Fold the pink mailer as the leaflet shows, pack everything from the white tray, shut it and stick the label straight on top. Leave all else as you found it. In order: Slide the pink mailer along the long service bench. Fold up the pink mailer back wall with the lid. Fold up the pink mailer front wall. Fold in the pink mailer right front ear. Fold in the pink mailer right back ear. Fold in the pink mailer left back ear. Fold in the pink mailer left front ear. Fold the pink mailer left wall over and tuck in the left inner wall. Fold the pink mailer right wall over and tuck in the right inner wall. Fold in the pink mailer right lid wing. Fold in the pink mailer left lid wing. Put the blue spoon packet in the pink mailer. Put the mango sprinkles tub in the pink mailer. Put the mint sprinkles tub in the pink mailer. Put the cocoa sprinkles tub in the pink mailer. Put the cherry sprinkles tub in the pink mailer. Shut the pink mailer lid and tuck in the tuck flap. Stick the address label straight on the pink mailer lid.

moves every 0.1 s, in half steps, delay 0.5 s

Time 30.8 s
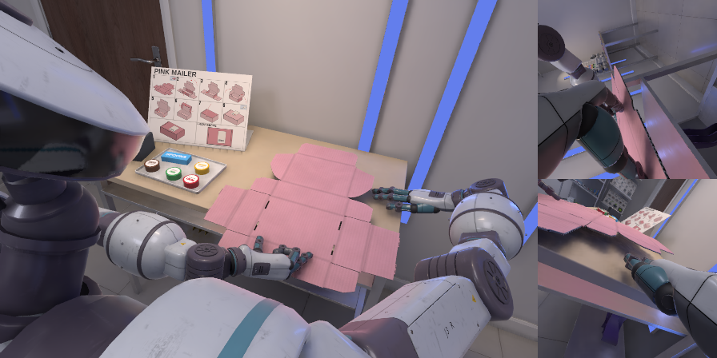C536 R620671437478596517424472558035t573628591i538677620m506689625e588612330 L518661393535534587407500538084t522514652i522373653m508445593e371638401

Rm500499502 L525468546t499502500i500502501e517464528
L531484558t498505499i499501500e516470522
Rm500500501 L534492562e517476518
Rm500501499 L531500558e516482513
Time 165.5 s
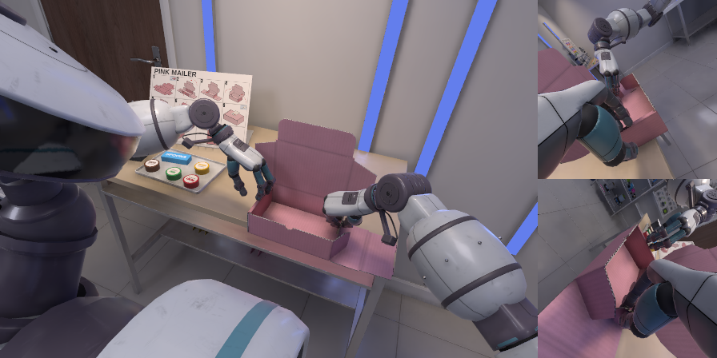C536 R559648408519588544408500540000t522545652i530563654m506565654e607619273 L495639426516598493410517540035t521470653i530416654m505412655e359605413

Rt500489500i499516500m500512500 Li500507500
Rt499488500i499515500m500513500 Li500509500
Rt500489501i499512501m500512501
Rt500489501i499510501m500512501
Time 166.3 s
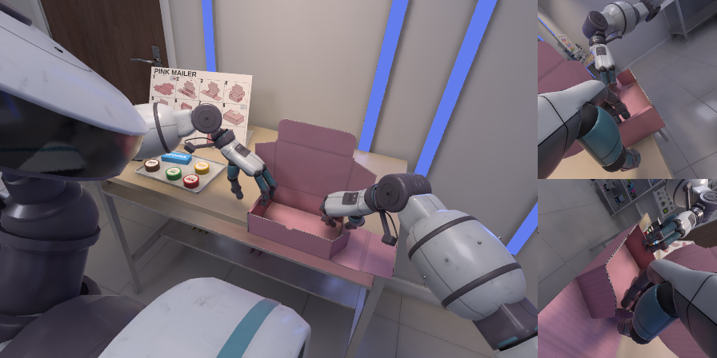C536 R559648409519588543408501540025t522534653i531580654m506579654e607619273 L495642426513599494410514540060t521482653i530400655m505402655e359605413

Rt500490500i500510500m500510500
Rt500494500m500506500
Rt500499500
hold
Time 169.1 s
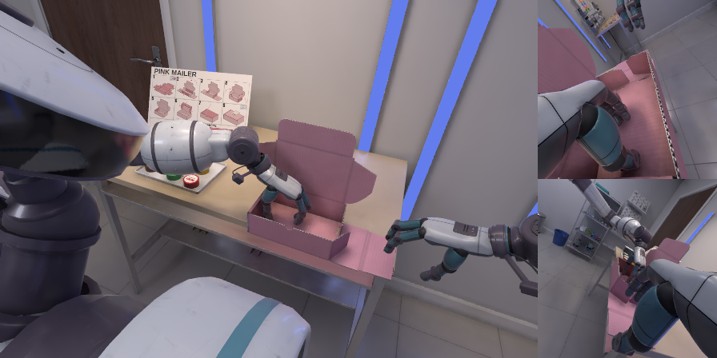C536 R589639364468592523425461553076t521510653i530606655m505606654e611593233 L519656419503600500401503511059t521482653i530402655m505402655e379607418

R499502504
hold
hold
Lt502500500
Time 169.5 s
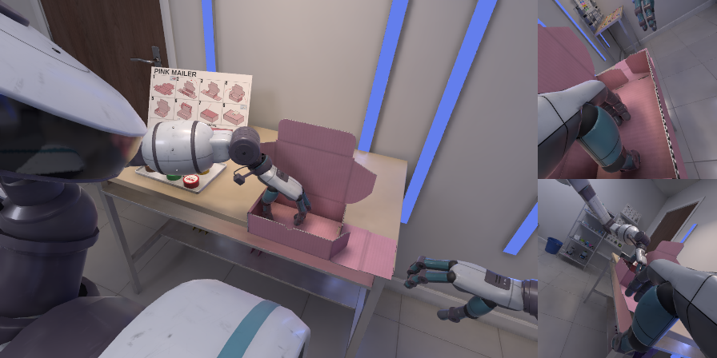C536 R598650351460587530430450551076t521510653i530606655m505606654e610584225 L519656419501600500401501511059t521482653i530403654m505402655e380606419

R501504504 Lm501500499
hold
R502502502 Lt502500501
hold
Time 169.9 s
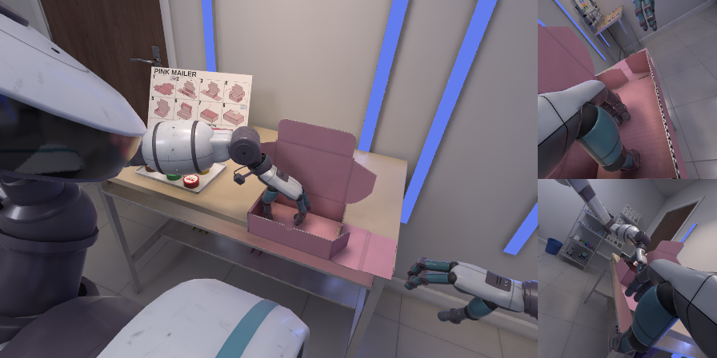C536 R598651351460587529430450551076t521510653i530606655m505606654e610584225 L519656419501600500401501511059t521482653i530402654m505402655e381606419

hold
R478476536500502482500 Lm499500501
R455450570499502465500
R441432586501504457500
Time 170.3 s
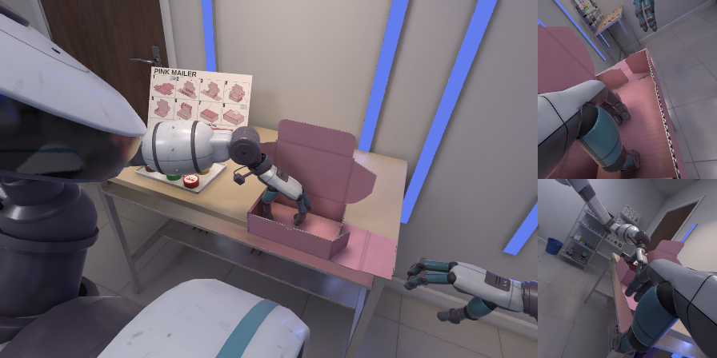C536 R598651351460587529430450551076t521510653i530606655m505606654e610585225 L519656419501600500401501511059t521482653i530402654m506403654e381606419

R441434588501504457500e508530539
R445436589503504458500e510546561
R445438595503504458500
R451448600501504464500
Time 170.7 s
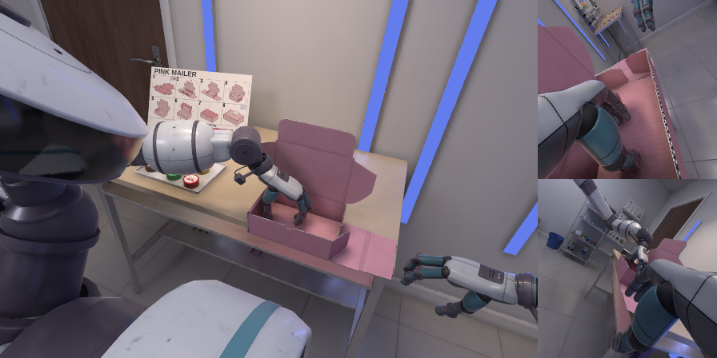C536 R595648356467590529426457552076t521510653i530606655m505606654e610584225 L520656419501600500401500511059t521482653i530403654m506402654e381606419

R460462604502504472500 Li499499501
R467472612503502476500 Lt502501500
R475480609502502480500 L498524500
R494490587500502488500 Li500499500
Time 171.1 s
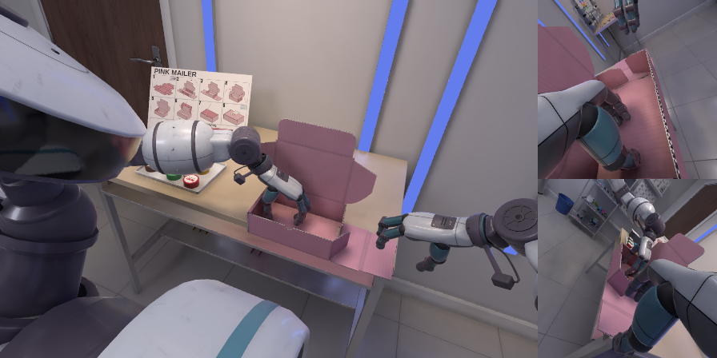C536 R584634374497596530418481554076t521510653i530606655m505606654e612591234 L519656419501600501401500511059t521481653i530403654m505403655e381606419

R514496560
R522502541 Li500499500
R519504535
R515506526 Li500499500
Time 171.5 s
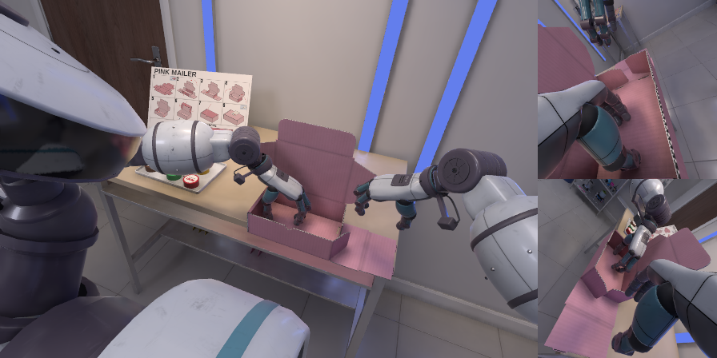C536 R577626396517594530417498556076t521510653i530606655m505606654e612606260 L519656419501600500401501511059t521482653i529403655m505403655e381606419

hold
R495500487 Lt502501501
R484500460500500502500 Li500498500
R496508440494498517500e511486437
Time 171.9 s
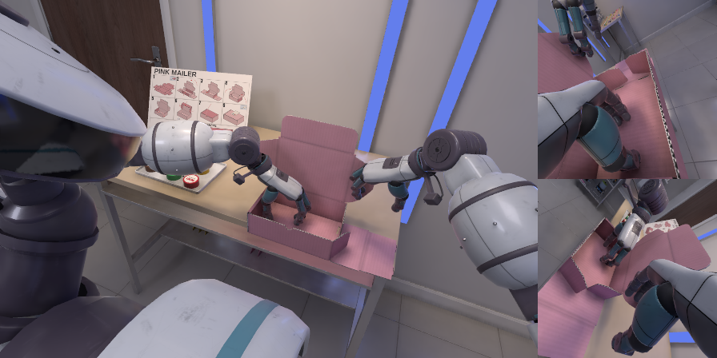C536 R579625408521593530417500556076t521510653i530606655m506606654e610610276 L519656419501600500401501511059t521482653i529403655m505403655e380606419

R517518430489496532500
R528520426487496542500
R528524424487494544500
R528524424487494544500
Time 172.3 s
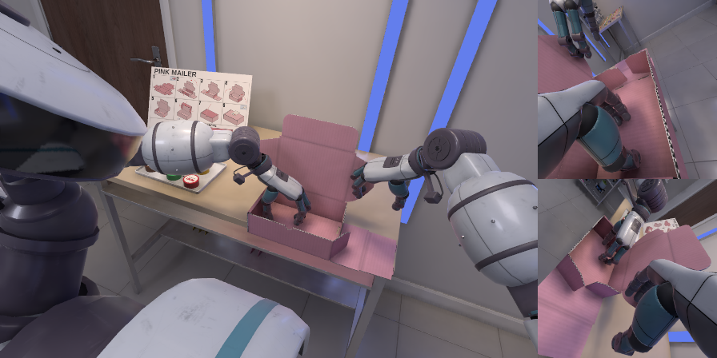C536 R579625407521593530417500556076t521510653i530606655m506606654e610610277 L519656419501600500401501511059t521482653i530403655m505403655e380606419

R525524430487496542500 Li501499500
R515516458490498527500 Li501500499
R507508487496498511500
hold
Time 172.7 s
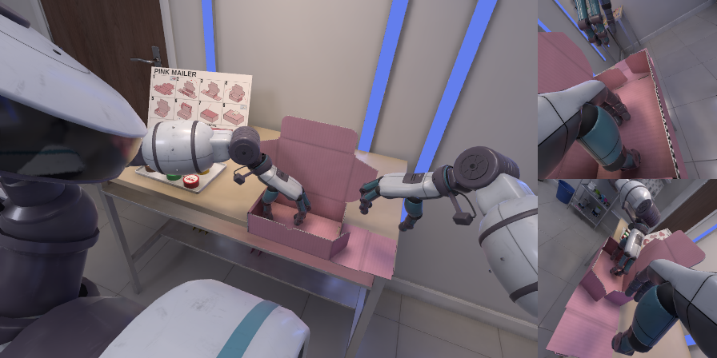C536 R581628391498597524418485555076t521510653i530607655m506606654e612608263 L519656419501600500401501511059t521482653i530402655m505403655e381606419

hold
R517524477501502504500 Li499500501
R533546452505502507500e497474434
R539556439508502510500e497464426 L498522500t502502500
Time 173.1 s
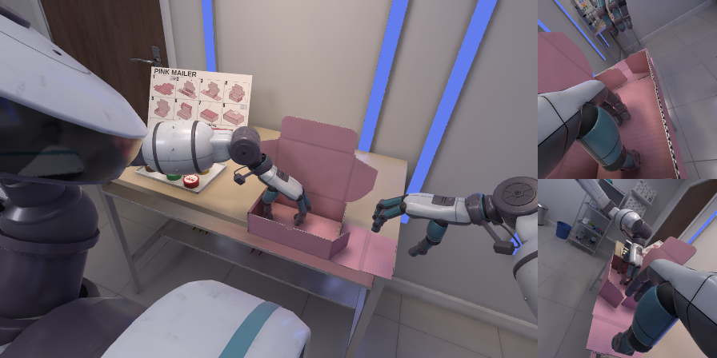C536 R584631379475595517421470554076t521510653i530606655m506606654e611607250 L519656419501600501401501511059t521482653i530402654m505403655e381606419

R537556440508502512500
R537558442506502511500
R539558443506502509500
R539558441506502509500
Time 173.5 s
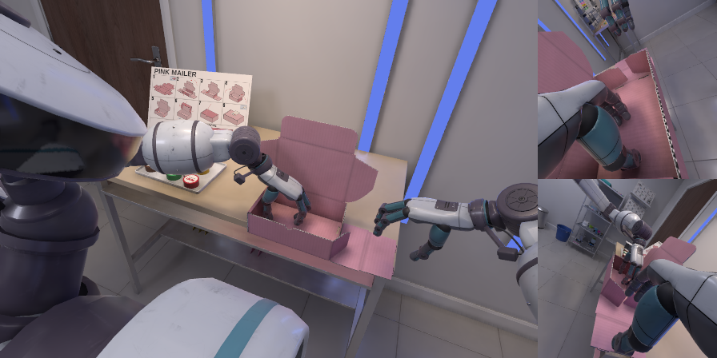C536 R585635376473595518422467554076t521510653i530607655m506606654e611607248 L519656419501600500401500511059t522481653i530402654m505403655e381606419

R536558444506502511500
R529568461509502514500 Li501500500
R520580482512502519500
R510586502515500524500e470618514 Lt502502501
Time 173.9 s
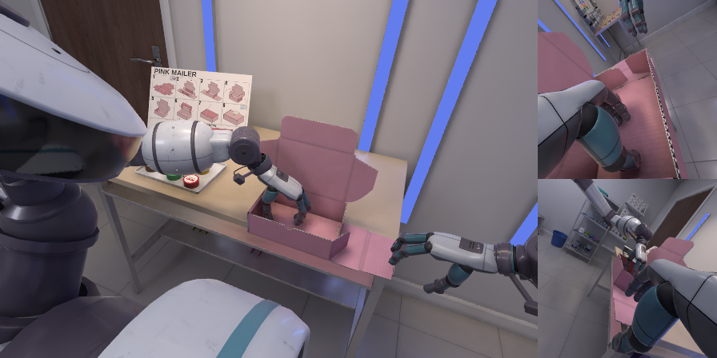C536 R593646363466591524426458552076t521510653i530607655m506606654e610600233 L519656419501600500401501511059t521482653i530402655m505403655e380606419

R502586519515500524500e463634529
R490582531516500522500e455640542
R479570543514500519500e443640547
R460548553507500514500e448612544
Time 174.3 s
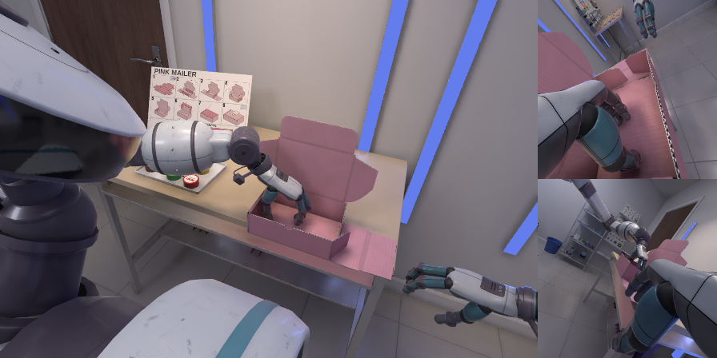C536 R599659353458585531431447550076t521510653i530607655m506606654e608597226 L519656419501600500401501511059t521482653i530402655m505403655e380606419

R449516559e470564537
R465472542e496510511 Lt502501501i499500500
R488440516e514476493
R501414506500498498500
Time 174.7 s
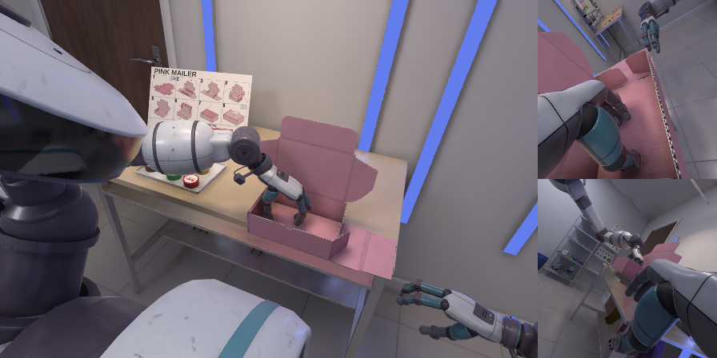C536 R599676357444572541442430542076t521510653i530607655m506606654e601624231 L520656419501600501401501511059t522482653i530402655m505403655e381606419

R496404511500494500500e510486502
R487404524500492500500e508498522
R480410539500488502500e512496539
R474418554500488502500e516494559
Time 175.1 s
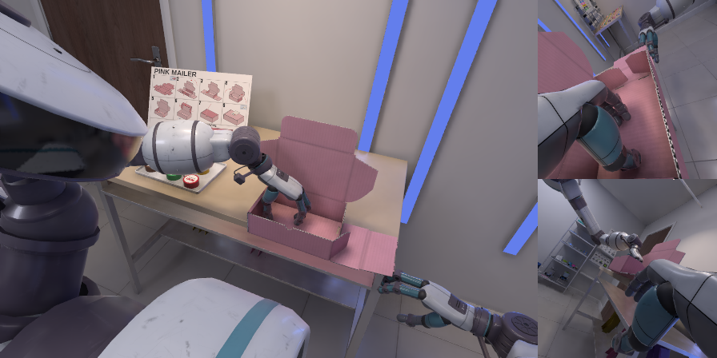C536 R591675366441569542445427541076t521510653i530607655m506606654e594639238 L519656419501600500401501511059t522482653i530402655m505403655e381606419

R470424567502488500500e513500574 Lt502502500i501500500
R466436577502488500500m501503501e508506588
R462448582500488500500m500501500e503508595
R456460583500488502500e496510595
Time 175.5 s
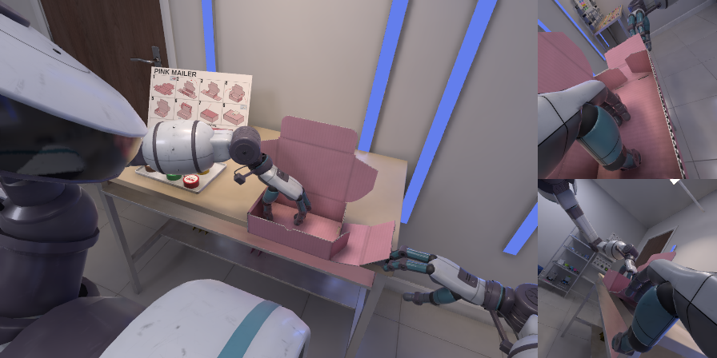C536 R589655369440569540443428538075t521510653i530607655m506605654e597635238 L519656419501600501401501511059t521482654i529402655m505403655e381606419

R455468580500490500500
R452480564500494500500
R449488547500498500500
R450496533 Lt501501500
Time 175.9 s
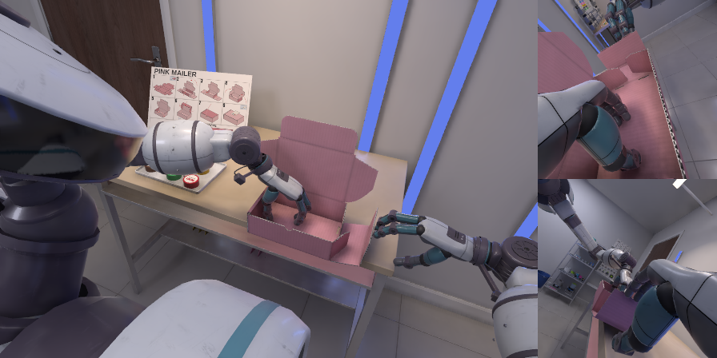C536 R582640383436569534440427532076t521510653i530605655m506607655e600634253 L519656419501600501401501511059t522482653i530402655m505403655e381606419

R452502527e492510517
R452510525t498503500e491512512
R454516523t499504500e487516514
R459524520e485518511 Li499500500
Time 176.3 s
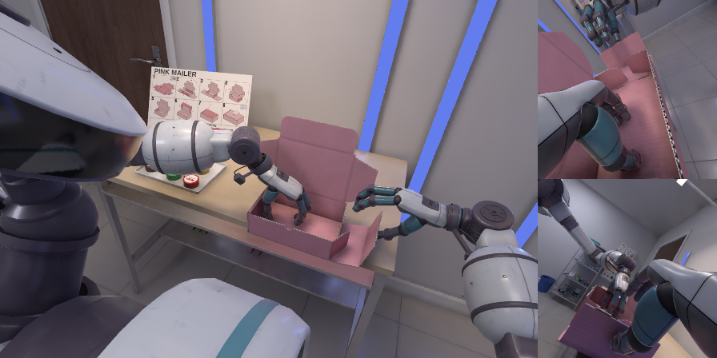C536 R572634397434569529438427529078t522508653i530606655m506607654e598636272 L519656419501600500401501511059t522482653i530402655m505403655e381606419

R466530517t500504500e486518509
R475534513
R484534509
R493534505500500500500 Lt502501501
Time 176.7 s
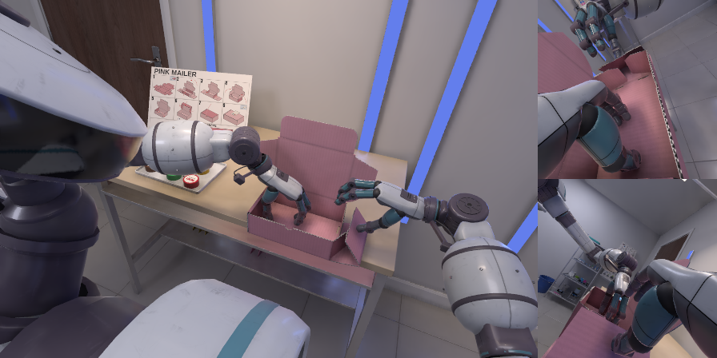C536 R561634403434569529437428529079t521508653i530606655m506607654e596638277 L519656419501600500401501511059t521482653i530402655m505403655e380606419

R500532502
R504530501t500499500
R506528501t500497500 Lt502501501
R504522501500500502500t500494500 Li501500500
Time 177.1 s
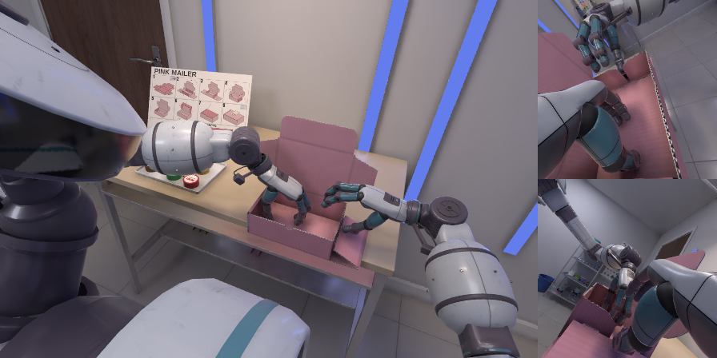C536 R555640406434569529437427529075t521511653i530606655m506607654e594642279 L519656419501600500401501511059t521482653i530402655m505403655e380606418

Rt500491500
Rt500489500
Rt501487500
R502504502t501486500
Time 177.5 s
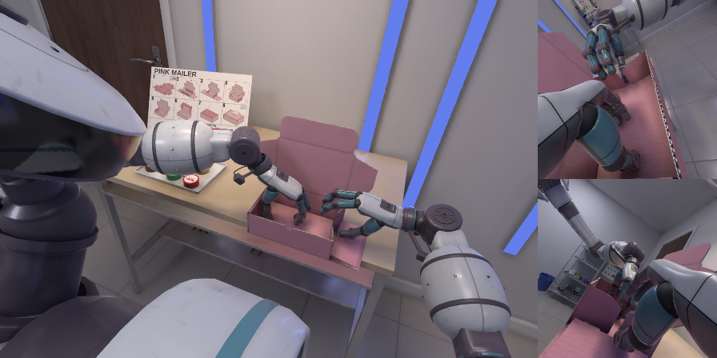C536 R555645406434569530437428528069t521517653i530606655m506607654e592644278 L519656419501600500401501511059t521482653i529402655m505403655e381606419

R506486501t501484499
R513464499t501484499e517480497
R522452494t500489499
R526452491t500499500 Li499500500
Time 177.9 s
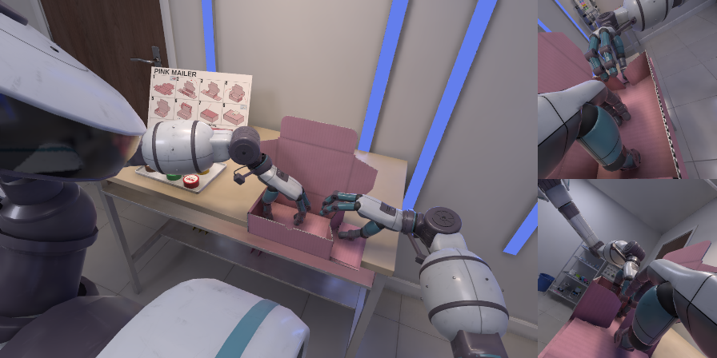C536 R555647406433568530438427528069t521517653i530606655m506607654e591645278 L519656419501600501401501511058t521481653i530402655m505403655e381606419

R533460489t500502501 Lt502502500
R540466486t500505501
R544476485t500505501
R544484483t500505500
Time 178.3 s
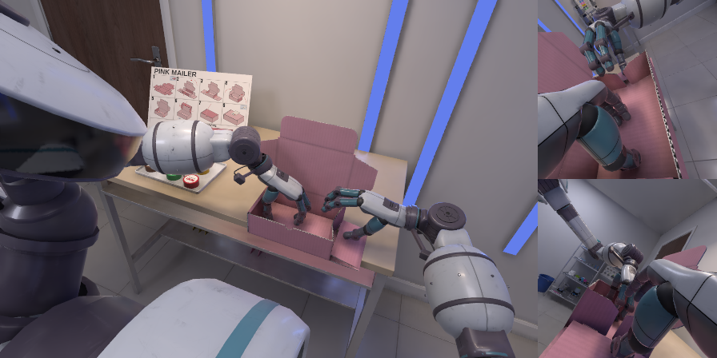C536 R556641405433569529438427529083t522503652i530606655m506607654e593643278 L519656419501600500401501511059t521482653i530402655m505403655e381606419

R549494482t500504500e513482488
R549504482e513484488
R531506490
R511504498 Lt502501501i501500500
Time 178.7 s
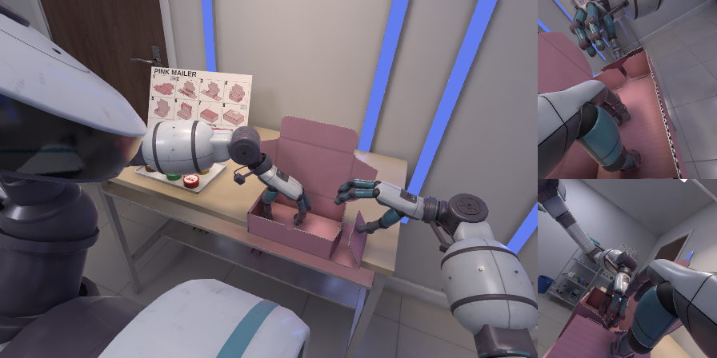C536 R563633402433568530438427529082t522504653i530606655m506607654e596639277 L519656419501600500401501511059t521482653i529403654m505403655e381606419

R502502502
Li501499500
hold
R502498502t499501500m500499500
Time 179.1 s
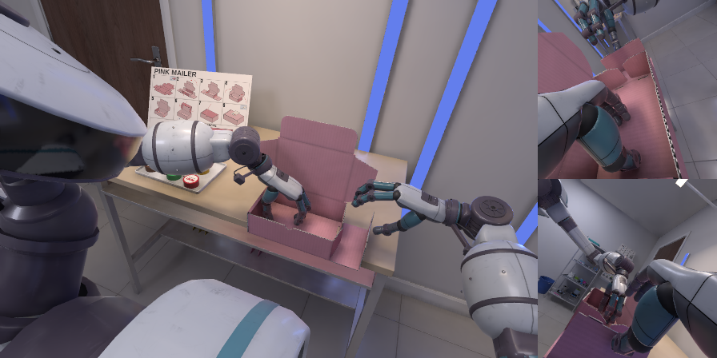C536 R573631398433568530438427528077t522509653i530606655m506607654e598636274 L519656419501600500401501511059t521482653i529403654m505403655e381606419

R504476501t499505500i500496500m500495500 Li499500500
R506452499498502500500t500508500i500493500m500492500
R500460500488520498500t500510500i500490500m500490500
R490484498475542495500t500504500i500496500m500495500e528458416
R484500497469554492500t500503500i500495500m500495500e532440394
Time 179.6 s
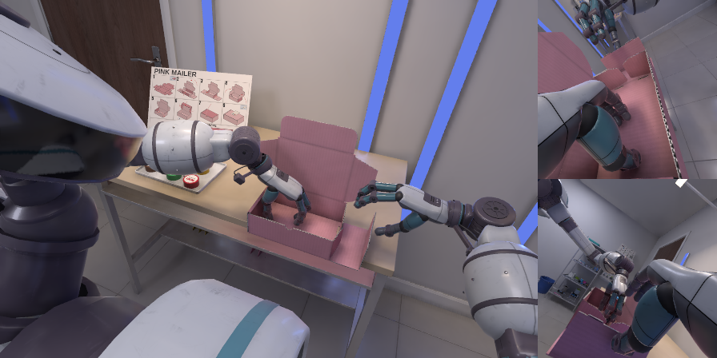C536 R574632397433568530438427528077t522509653i530606655m506607654e599635274 L519656419501600500401501511059t521482653i530402655m505403655e381606419

R484502497469556492500t500503500
R484504499469556493500
R484504501469554493500t500503500i500497500m500499500
R484504501473550492500t500501500i500499500
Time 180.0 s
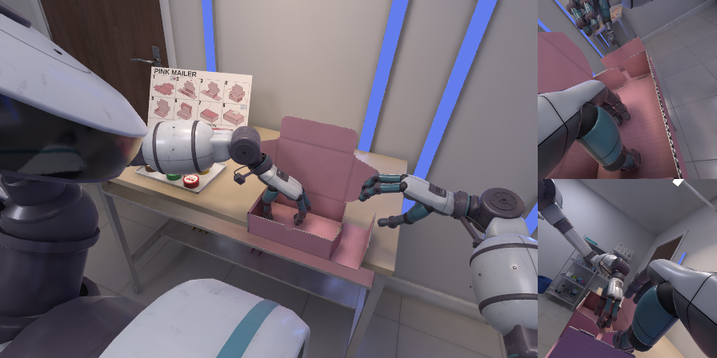C536 R574624397436570531439429535063t522516653i530600655m506599654e601632271 L519656419501600500401501511059t522482653i530402654m505403655e381606419

R485504503477546493500t500501500
R487506503477544493500
R487508503477542493500e507478508 Lt502502500
R487508505475542493500e499518524
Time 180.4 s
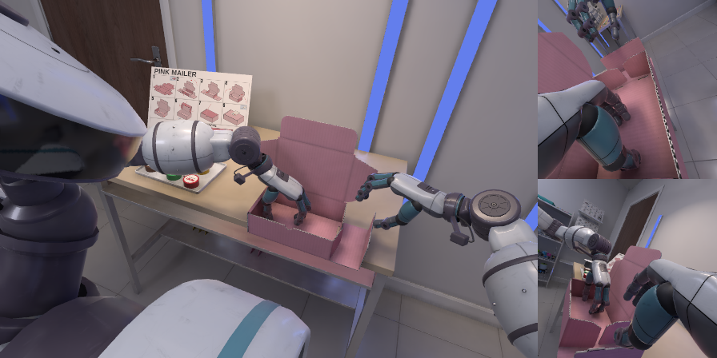C536 R571625397453582534456445571054t521520653i530595655m506594654e608617252 L519656419501600500401501511059t521482653i529402654m505403655e381606419

R486516509473546492500
R485524515471552492500
R484540517471552492500
R484560519473546490500 Li501500500
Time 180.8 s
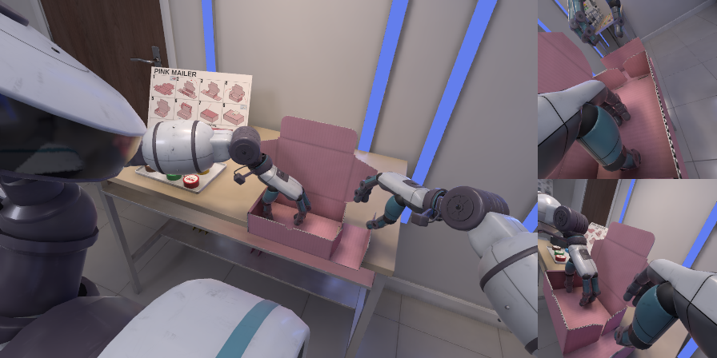C536 R569626396469590531483463591052t522521653i530594655m506594654e612602246 L519656419501600500401501511059t521482653i529402654m505403655e381606419

R488578516481532492500
R493590513
R499574506496504497500 Lm501499499
R500540502
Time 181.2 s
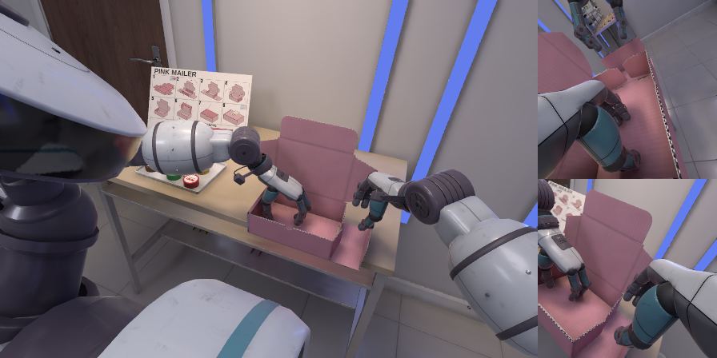C536 R566629397481596521514482597052t521522653i530594655m506594654e612607255 L519656419501600500401501511059t521482653i529402654m505403655e381606419

hold
hold
Lt501501501m499500501
R492502507t500497500i500503500m500504500 Li500500501
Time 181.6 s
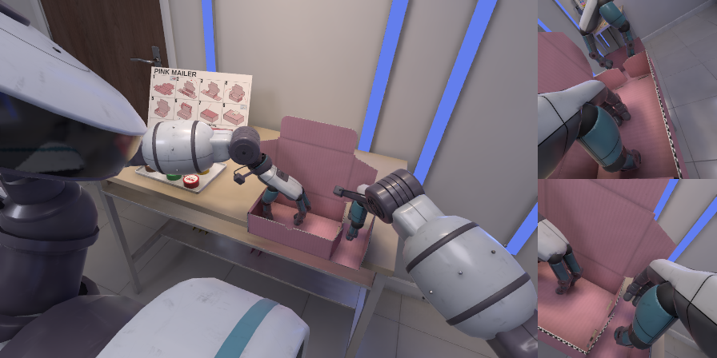C536 R564644400489599511536493593052t521522653i530594655m506594654e608617266 L519656419501600500401501511059t522482653i530402654m505403655e381606419

R477502514t500494500i500507500m500507500
R464502517t500490500i500510500m500510500
R461502520t500489500i500512499m500510500 Li499500500
R461502520t500488500i500514499m500511500e490516537
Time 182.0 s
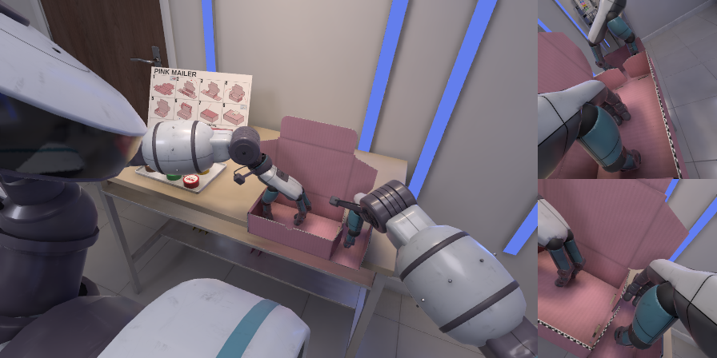C536 R564648400490599511536494593052t521522653i530594655m506594654e607619266 L519656419501600500401501511060t522482653i530402654m506402654e381606419

R461502520t501486500i500516499m500510500e490514537
R459502520t501487499i500513499 Lt502501500
R457504520t502491499 Lt502500500
R457502520t502494499m500503500 Li500499499
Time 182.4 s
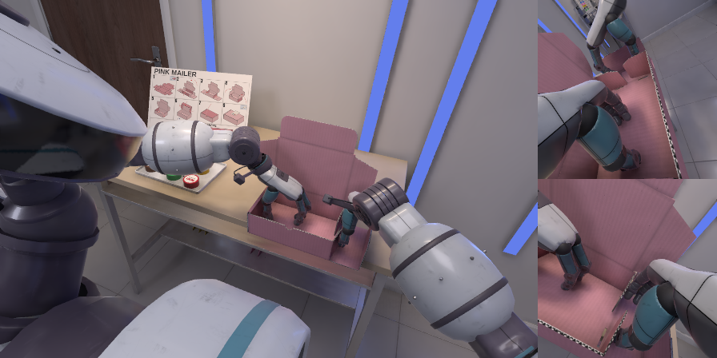C536 R560648402490599511536494593064t521516653i530600655m506601654e606622270 L519656419501600500401501511059t521482653i530403655m505402655e380606419

R459502520t502496500i500496501m501503500
R468502516t503497500i500494501
Rm501504500
R493504505t502501500m501502499
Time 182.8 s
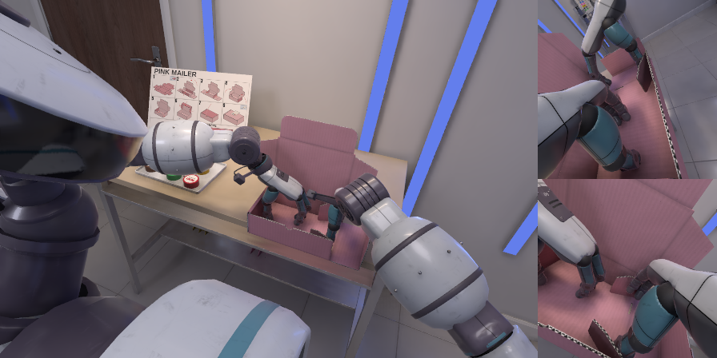C536 R551648405490599511536494593093t520501653i530618654m505612655e604626278 L520656419501600500401501511060t521482653i529403655m505402655e381606419

Rt502506501i500496501m501501500 Lt502500501m501500500
Rt502506501
Rt501504500 Li500500501
Rt501500500i500500499
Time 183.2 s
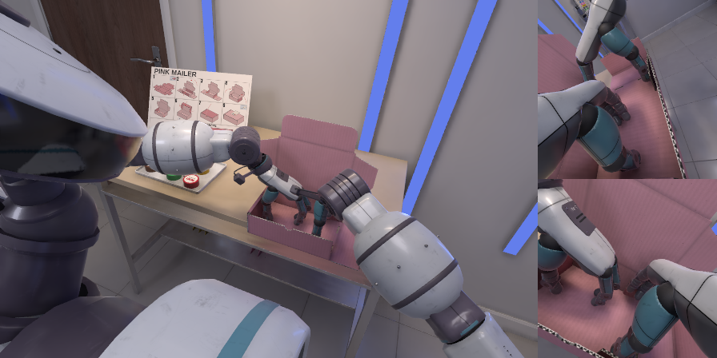C536 R544648409490599511537493593094t520500653i530617654m505612655e600629285 L519656419501600500401501511060t521482653i530402654m505402655e381606419

Rm500502500
hold
Rt500498499i500501500
hold
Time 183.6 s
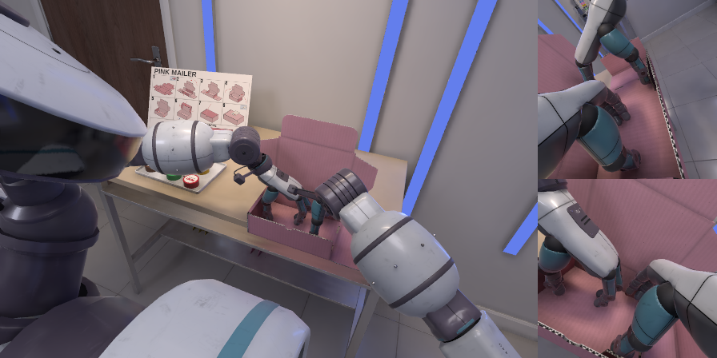C536 R543648409490599511536493593087t521505654i530612655m505611655e600630286 L519656419501600501401501511059t521482653i530402654m506402655e381606419

Rt500498499 Li501500499
Rt500497500m500502500
Ri500501500 Lt502501500
hold
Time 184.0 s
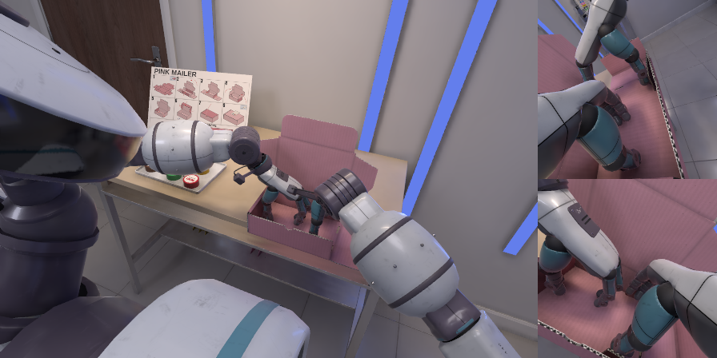C536 R543649409490599511536493593086t522506654i530612654m506612655e600630286 L519656419501600500401501511059t521482653i529402655m506402655e381606419

hold
Li499500501m499500500
hold
hold
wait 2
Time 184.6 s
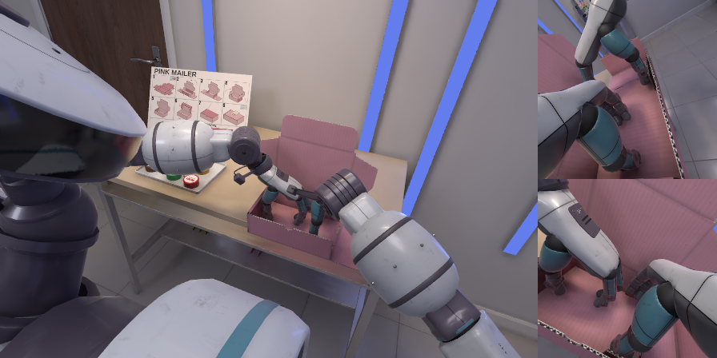C536 R543649409490599511536493593088t522505654i530614655m506612655e600630286 L519656419501600501401501511059t521482653i530402654m506402655e381606419

hold
Li500499500
Lt503500501
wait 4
Li500499499
hold
Lt503501500
Li500500501
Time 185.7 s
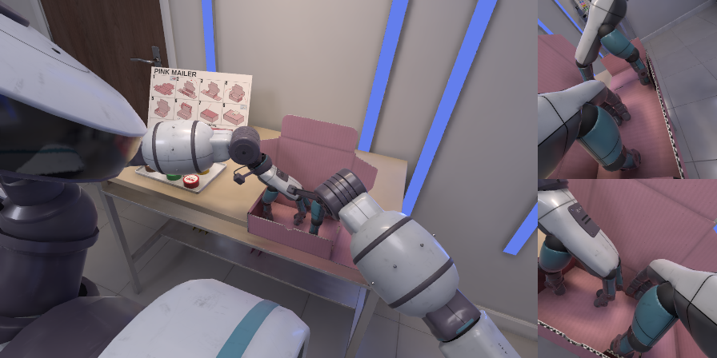C536 R543649409490599511536493593088t522505654i530614655m506612655e600630286 L519656419501600500401501511059t521481653i530402654m505402655e381606419

Rt500505500i500495500m500494499 Li500501501
Rt500515500i500489501m500491499
Rt501524499i500484500m500489499
Rt501525497i500483499m500490499
R513502497t501522496i500483498m500488499
R535502487t500512497i500488498m500492499
R551500480t500498500i500497499m500498500e522474454
R555498479t499490502i500505501m500503501e522470452
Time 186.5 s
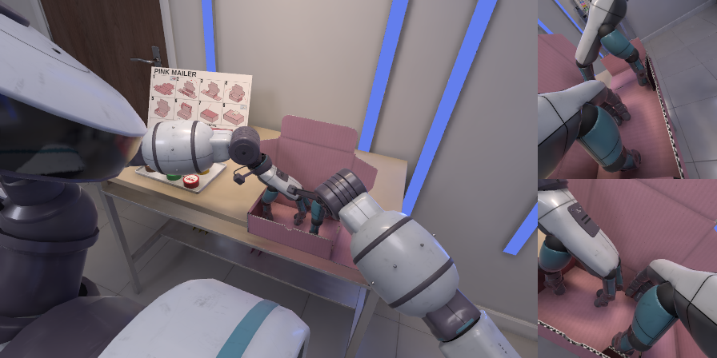C536 R543649409490599511536493593071t522514654i530606655m506604654e600630286 L519656419501600500401501511060t521482653i530402655m505402655e381606419

R555500479t499487502i500507501m500504501e520470451 Lt502500501
R555502481t499490502i500507501m500504501
R551494482t500493502i500502501m500499501
R544480485t500493501i500504501m500501501
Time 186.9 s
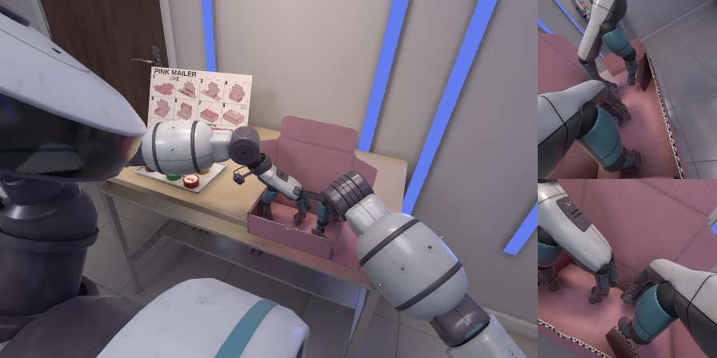C536 R547649407490599511536494593030t523539650i530586653m506592653e601629283 L519656419501600500401501511060t522482653i530402655m505402655e380606419

R531464488t500493500i500505500m500503500
R516452493 Li500501499
R507444497
R502444498
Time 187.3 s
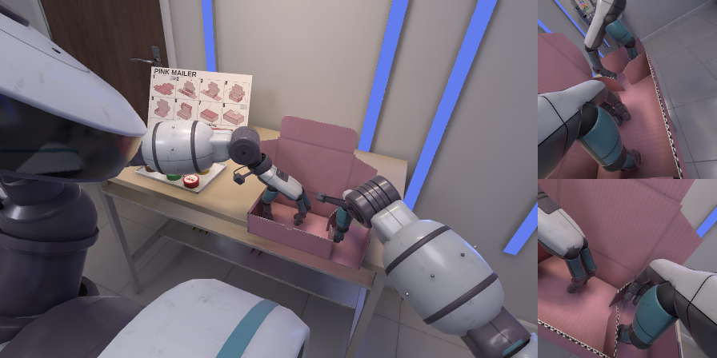C536 R559648402490599511536494593050t521525653i530594654m506596654e606622272 L519656419501600500401501511059t522482653i530402655m505402655e380606419

R502456498 Li500499501
R502480500
hold
hold
